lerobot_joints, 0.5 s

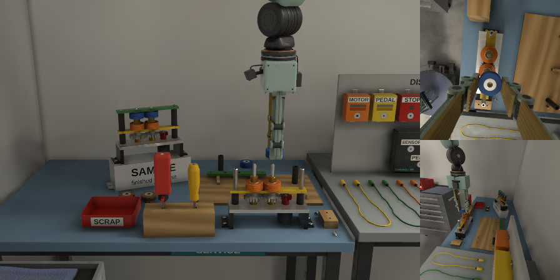R joints -11 42 119 -3 19 -46, 685 121 196, 1 -1 -100, 86 -51 2, 47. Torso joints 328. Camera -236 840 563, 84 -47 -29, -49 -87 0
{"j1.pos": -10.9, "j2.pos": 41.5, "j3.pos": 119.1, "j4.pos": -2.8, "j5.pos": 19.0, "j6.pos": -45.8, "grip.pos": 27, "t1.pos": 328.3}

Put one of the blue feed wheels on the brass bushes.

{"j1.pos": -11.2, "j2.pos": 42.3, "j3.pos": 119.2, "j4.pos": -0.1, "j5.pos": 18.5, "j6.pos": -49.3, "grip.pos": 21, "t1.pos": 328.2}
